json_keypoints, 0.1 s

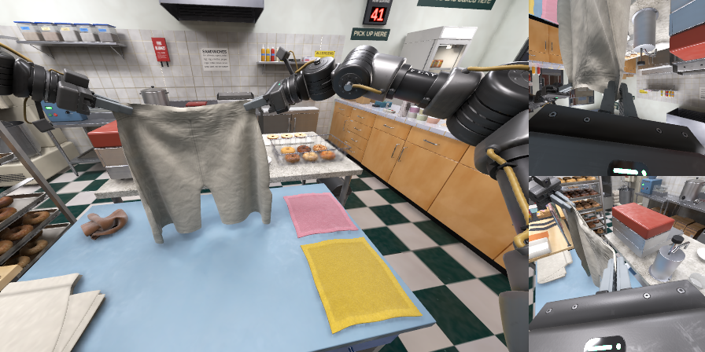R 691 -85 1345, 51 79 -34, 86 -46 20, 3. L 700 247 1346, 53 -71 -46, 84 51 20, 9. Base. Head -12 32. Camera 139 -18 1440, 83 -17 -52, -20 -98 0
{"right": {"points": [630.5, -179.8, 1385.4, 681.2, -79.2, 1342.4, 701.2, -90.0, 1347.0]}, "left": {"points": [636.1, 332.4, 1401.4, 712.4, 254.7, 1348.8, 688.1, 240.1, 1343.1]}, "base": [0.0, 0.0, 0.000], "head": [-0.201, 0.551]}

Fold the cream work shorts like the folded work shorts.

{"right": {"points": [646.6, -158.3, 1381.4, 701.9, -60.0, 1339.3, 718.9, -69.7, 1343.6]}, "left": {"points": [651.2, 350.0, 1398.2, 726.7, 272.3, 1345.8, 710.2, 261.7, 1341.5]}, "head": [-0.200, 0.551]}
